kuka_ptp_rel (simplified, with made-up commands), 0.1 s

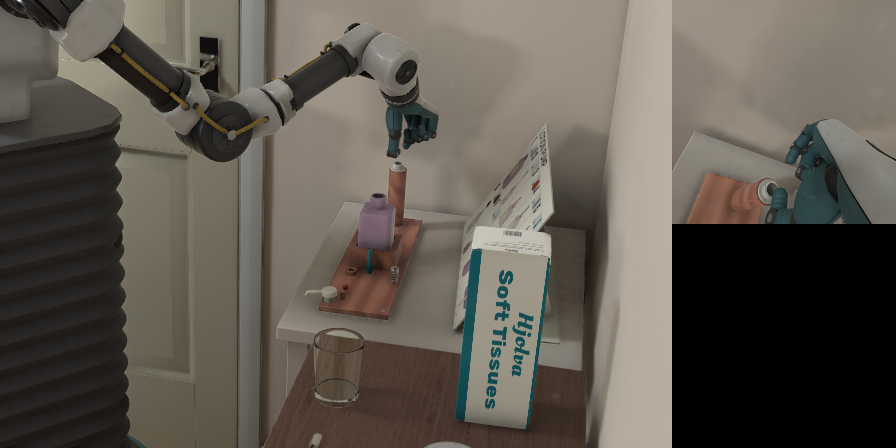R joints 44 2 73 18 -79 -25, 652 -200 138, 0 0 -100, 90 44 0, 17, tips 17 25 107, 17 69 108, 6 44 75, -10 40 67, -21 39 60. Torso joints 292. Base. Camera -581 -1589 823, 56 72 -41, 80 -60 4

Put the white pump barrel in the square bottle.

PTP_REL {A1 0.03, A2 0.00, A3 0.04, A4 0.00, A5 -0.07, A6 0.02}
GRIP(16.9)
